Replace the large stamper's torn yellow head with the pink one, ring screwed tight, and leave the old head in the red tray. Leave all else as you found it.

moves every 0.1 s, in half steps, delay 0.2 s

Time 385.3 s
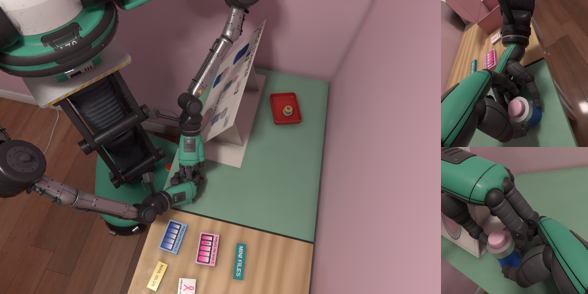C562 R475732345502560580600500498031t516523624i524569625m507569625r490543556l478541551e395642310 L476720346499600500475500597047t515484624i523422625m507423626r491461565l478461558e514630432

L502500499501402497500r500499501e475554452
L504500498502400499500m499497500
L502500499502400499500
L498502501502402499500e460556437
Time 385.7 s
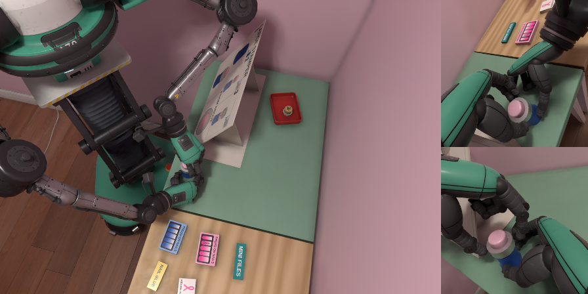C562 R475732345502560580600500498031t516523624i524569625m507569625r490543556l478541551e396642311 L477720346499600499418500557047t515485624i523422625m507422626r491460566l478461559e510641424

L497502499502402499500
L499502498504402498500m500501500
L499504498504414498500i500504500m500505500e453542455
L498506501502436499500
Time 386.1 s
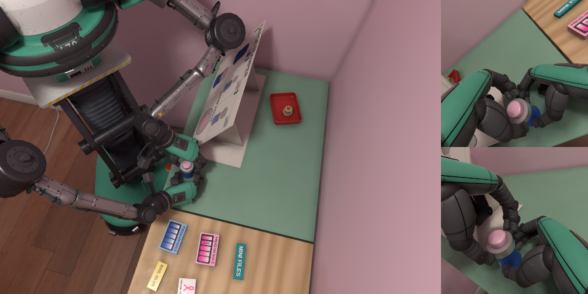C562 R475732345502560580600500498031t516523624i524569625m507569625r490543556l478541551e396642310 L477720346499600499400499499048t515485624i523423625m506422625r491460566l478461559e501653413

L498506501502460499500i500504500m500505500
L500504500502480499500i500504500m500505500
L499500498500504500500i500504500m500505500
L499500498500532500500t500499500i500501500m500501500
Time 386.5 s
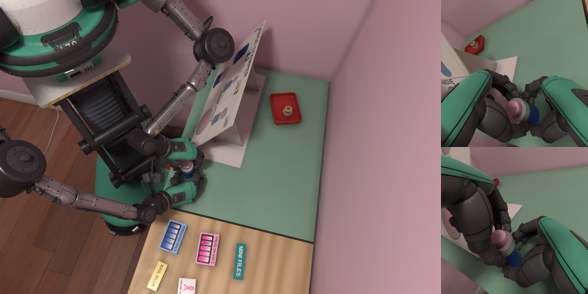C562 R475732345502560580600500498031t516523624i524569625m507569625r490543556l478541551e395642310 L477721347500600500406500466041t515484624i523428625m506428626r491460566l478461559e495657409

L500500500500564500500t501487498i500504499m500506498r500500499l501500499e534468523
L500500500498590501500t502477495i499508498m499510496r500500497l501500497
L500498500498606501500t501482497i499506499m500509497
L501498502498610501500t500481496i499507498m500510496r499500497e554440560
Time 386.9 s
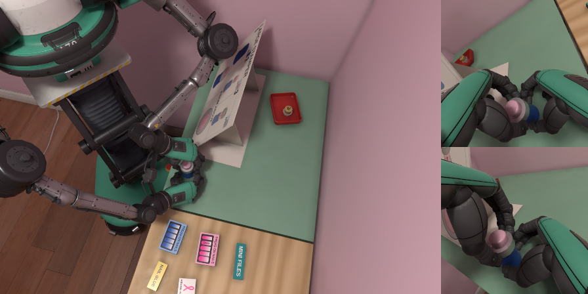C562 R475732345502560580600500498031t516523624i524569625m507569625r490543556l478541551e396642311 L476721346500600500400500506036t516481624i523430625m506429625r491460565l479461558e501652413

L503498501498612501500t500479495i499509498m500511496r499500497l500500498
L502498499498612501500t500477495i499510498m500512496l500500498
L502498499498612501500t500475494m500513496r500500497l500499498e532436560
L503498501498612501500t499474493i499511497r500499497l501499498
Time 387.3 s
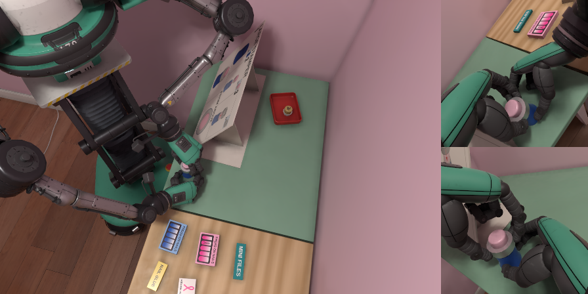C562 R475732345502560580600500497031t516523624i524569625m507569625r490543556l478541551e396642310 L476722346500600500443500582035t517481624i523431625m506431625r490460561l479460555e511640426

L503498501498602501500t499475494i499510498m500511496l500499498
L504498498499584503500t498477495i499509498r500499498l500499498e515444500
L504498498499556503500t499489498i499505499m500506498r500500499l500500499
Lt501500500i500501500m500501500r500501501l500501501
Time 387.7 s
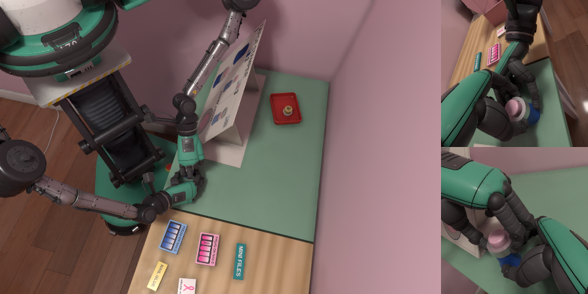C562 R475732345502560580600500497031t516523624i524569625m507569625r490543556l478541551e395642310 L476722346500600501501499600035t517480624i524430625m506430625r490459558l478459553e515628431

L504498498498498501500t500501500i500499500m500499500l500500501
L504494498500482500500t500501500i500498500m500499500r500500501l500500501
L502494499500458500500t499501500i500498500m500498500
L500496500502430499500t499502500i500498500m500497500e489542505
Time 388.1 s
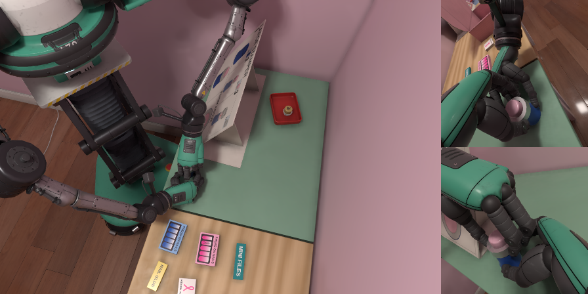C562 R475732345502560580600500497031t516523624i524569625m507569625r490543556l478541551e396642310 L477721346500600500503500600040t517483625i524428625m506429626r490460559l478459553e515627431

L500498500502410499500t500504500i500497500m500496500
L499498498500402500500t500503500e481552465
L502500499499400498500t500500499i500498500m500497500r500500501l501500501
L502500499501402497500t500499500m499496500
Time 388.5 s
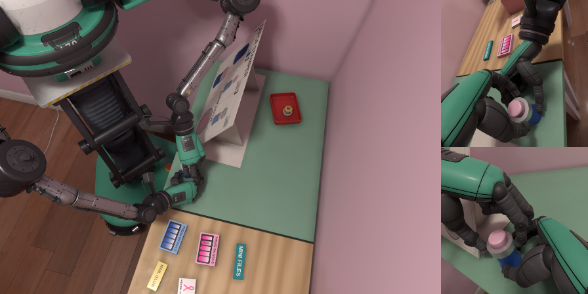C562 R475732345502560580600500498031t516523624i524569625m507569625r490543556l478541551e396642310 L476720346499600500451499587045t517486625i524425625m507427625r490460559l478459553e512636430

L500502500502402499500e464554435
L497502499502402499500t500499500i500499500m500499500
L497500499502402499500
L497502499504402498500e451552445
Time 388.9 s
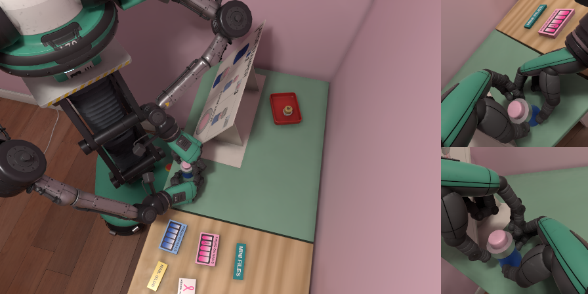C562 R475732345502560580600500498031t516523624i524569625m507569625r490543556l478541551e396642310 L477720346499600499406500534047t517486624i524425625m506423625r490460560l479459554e506647418

L498504501504414498500t498494500i500505500m500505500r500500506l500502505
L498506501502436499500
L500506500502460499500t499499500i500505500m500505500l500501504
L500502500502478499500t500499500i500501500m500501500
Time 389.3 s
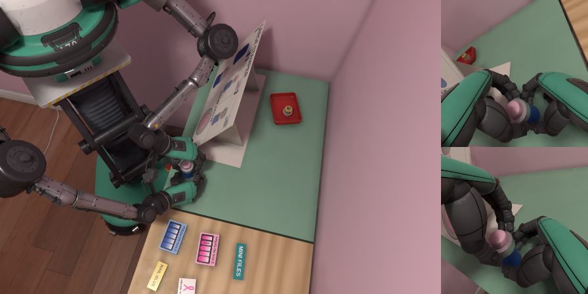C562 R475732345502560580600500498031t516523624i524569625m507569625r490543556l478541551e395642310 L476721347500600499403500475040t515482624i524428625m506427625r490460565l479461558e497656410

L500500500500504500500t501487498i499505499m500505498r500500499l500500499
Ri498484495m498487495 L499500498500532500500t502474494i499510497m500511496r500500497l501500497
L502500499500562500500t503467490i498515495m499515494e535466520
L502500499498590501500t502470491i498514496r500500497l501499497
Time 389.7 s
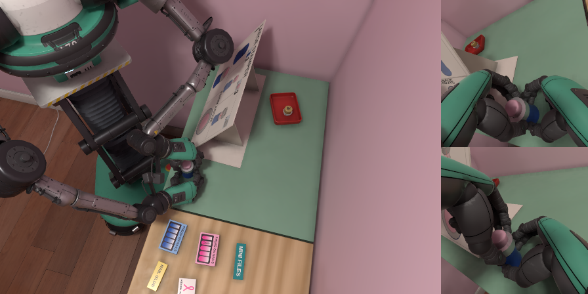C562 R475732345502560580600500498031t516523624i524569625m507569625r490543556l478541551e395642310 L476721347500600500403500476036t515480624i524430625m506428625r490460564l479461558e496657410

L502500499498604501500t502470491i498515496m500515495r500500497
L503500501500610500500i499514497l500500498e553442558
L503500501500610500500t502472492i499513497m500513496r500500497l500500498
L503500501498612501500t501474493i499511497m500512496l500500498e542434567
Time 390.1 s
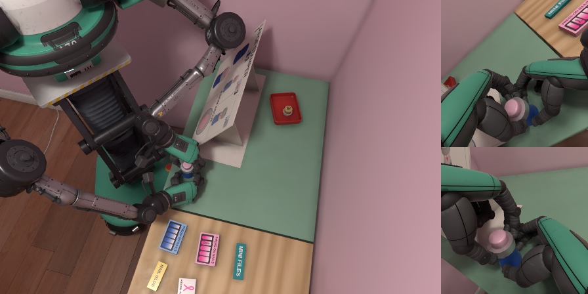C562 R475732345502560580600500497031t516523624i524569625m506569625r490543556l478541551e396642310 L476721346500600500415500552035t515480624i524431625m506429625r490460561l479460555e506646419

L503500501498612501500t501476494i498510498m500510497r500499497l500499498
L503500501498612501500t500478495i498509498m500509498l500499498
L502500499496602502500t499480496i499509498m500508498e521440528
L504500498497584503500t498482496i499509498r499499499l500499499
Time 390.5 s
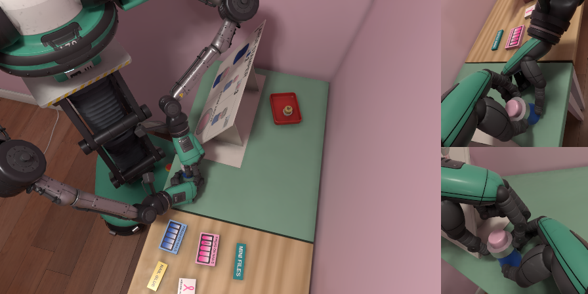C562 R475732345502560580600500497031t516523624i524569625m506569625r490543556l478541551e396642310 L476721346501600501468499595035t516480624i524430625m506429625r490459558l479460552e513634431

Rt501529491i498483495 L504500498499556503500t499491498i499504499m500504498
Lt501500500i499500500m500501500r500500501l500500501
Lt500501500i500499500m500499500r501501501
Lt500501500i500498500m500498500
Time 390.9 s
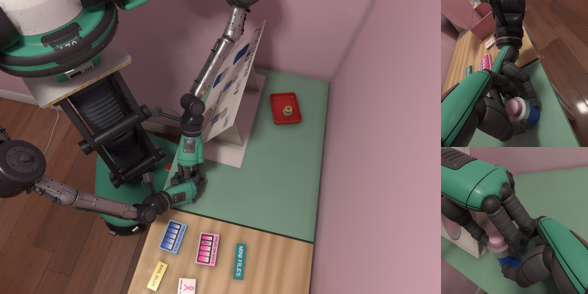C562 R475732345502560580600500497031t516523624i524569625m506569625r490543556l478541551e396642310 L476722346500600500510500599037t517481624i524430625m506429625r490459557l478459552e515626430

Lt499501500i500498500m500498500
Lt499502500i500498500m500497500
Lt499504500i500495500m500495500r500500502l500500502
Lt499502500m500496500r499500504
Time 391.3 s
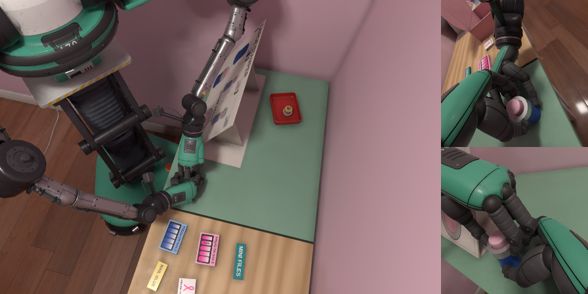C562 R475732345502560580600500497031t515523624i524569625m506569625r490543556l478541551e395642310 L477722346500600500510500599042t517483624i524427625m506426625r491459558l478459553e515626430

L500498500500498500500t499500500r499501504l501502503
L500496500500486500500r500502503l501502503
L500494500500468500500r500501503l500501504
L499496503502438499500t499499500
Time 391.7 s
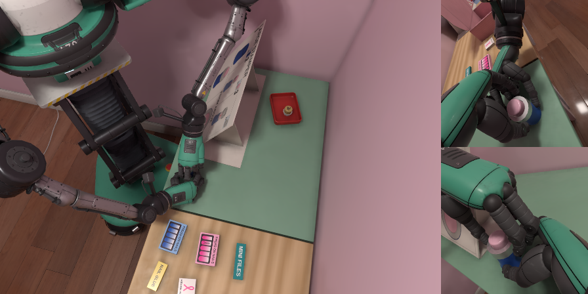C562 R475732345502560580600500498031t515523624i524569625m506569625r490543556l478541551e395642310 L477721346500600500503500600047t516485624i524423625m506422625r490461563l479461556e515626431

L498498501502414499500l500500502e485550491
L500498500502402499500r500499501
L504498498501400497500r500499501
L504502500501400497500r500499501e471556443
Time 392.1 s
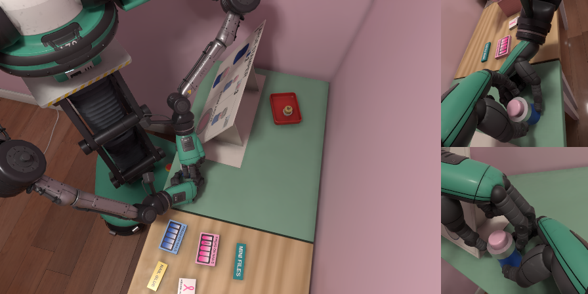C562 R475732345502560580600500498031t515523624i524569625m506569625r490543556l478541551e396642310 L476720346499600500454499589046t515484624i524423625m507425625r490461565l478461559e513636430

L500502500502400499500m499497500
L499502498502402499500m500499500r500500501
L497502499504402498500t501499500e452554438
L498502501504400498500
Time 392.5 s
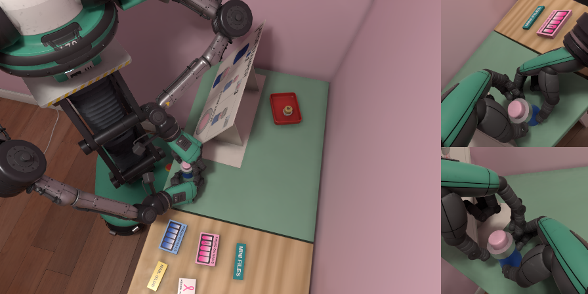C562 R475732345502560580600500498031t515523624i524569625m506569625r490543556l478541551e396642310 L477720346499600499407500536047t514485624i524423625m506422625r490460566l479461559e506648419

L499502498502406499500i500503500m500503500
L497506499502428499500i500505500m500505500e461534464
L497506499502452499500i500505500m500505500
L500504500502472499500i500505500m500505500
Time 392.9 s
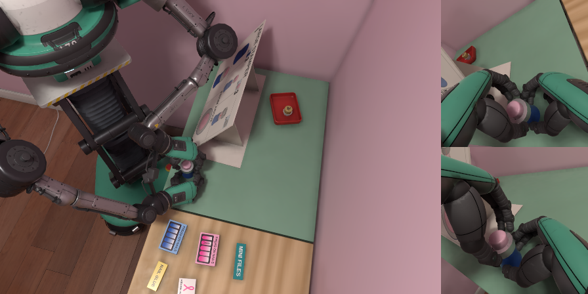C562 R475732345502560580600500498031t515523624i524569625m506569625r490543556l478541551e396642310 L476721346500600499404500473044t515484624i524426625m506425625r490460566l479461559e496657410

L500502500501492502500i500504500m500505500
L500500500501522502500t500495499i500501499m500502499
L500500500500550500500t501484498i499505499m500506498r500499498l500499498
L499500498500574500500t502473494i498511497m500511496r500500497l501500497e537464526
